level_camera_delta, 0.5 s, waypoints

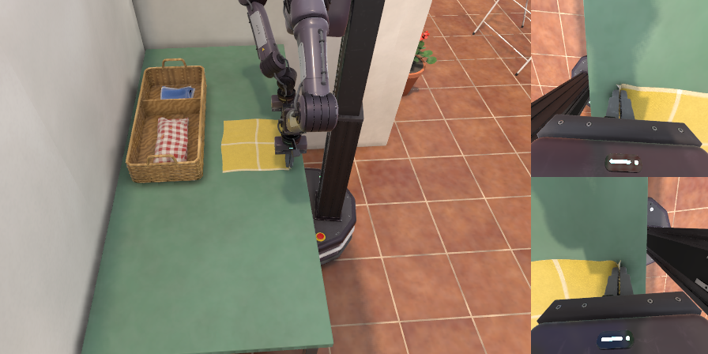R 78 1136 1250, 0 100 0, 100 0 5, 2. L 87 1136 1022, -1 100 0, -100 -1 -5, 2. Base. Camera 1149, 0 76 64, 100 0 0

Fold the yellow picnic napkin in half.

R460440500500500500498 L460440500500501499498 B500500500
